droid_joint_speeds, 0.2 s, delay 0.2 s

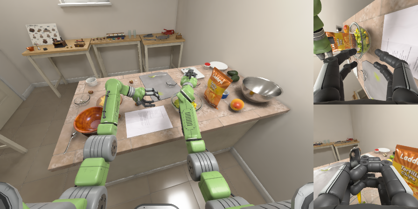R joints -7 11 45 62 -29 -45 137, 797 -219 248, 95 -30 -6, -30 -95 -1, 0, tips 20 21 119, 18 -13 86, -18 -19 90, -18 12 117. L joints 2 20 56 33 93 -112 -33, 658 10 150, 18 -83 -53, -11 52 -85, 42, tips 19 29 147, 18 -29 147, -18 -29 147, -18 29 147. Torso joints 710. Base. Head 0 45. Camera 116 0 650, 71 0 -71, 0 -100 0

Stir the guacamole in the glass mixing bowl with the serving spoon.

[0.05, -0.26, 0.20, 0.11, 0.33, -0.18, -0.30, 1.00, 0.000, 0.000, 0.000, 0.000, 0.000, 0.000, 0.000, -0.004, -0.016, 0.000, 0.000, 0.000, 0.00, -0.02, 0.02, 0.01, 0.00, 0.00, 0.01, 0.67, 0.000, 0.000, 0.000, 0.000, 0.000, 0.000, 0.000, 0.000, 0.000, 0.000, 0.000, 0.000, -0.001, 0.000, 0.000, 0.00, 0.00, 0.00]
